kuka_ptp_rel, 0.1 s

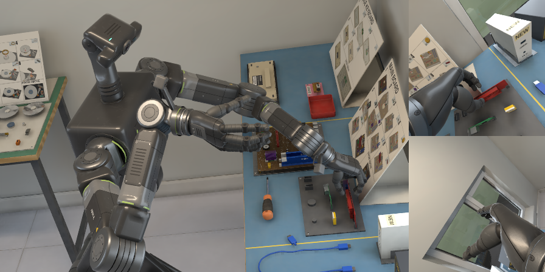R joints 94 61 -43 129 -140 90 -33, 457 -269 651, 87 49 1, 49 -87 -5, 96, tips 15 -12 123, 21 106 124, 4 106 125, -13 107 122, -28 104 102. L joints 59 22 -66 77 26 -75 64, 607 121 92, 2 0 -100, -98 -22 -2, 26, tips 15 -26 125, 23 -67 126, 6 -67 125, -10 -40 66, -21 -39 59. Torso joints 351. Base. Camera 751 -1354 1435, -29 76 -59, 96 24 -16

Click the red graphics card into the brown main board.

L: PTP_REL {A1 -0.60, A2 -0.30, A3 -0.16, A4 -0.90, A5 -0.56, A6 0.99, A7 0.13}
L: GRIP(26.2)
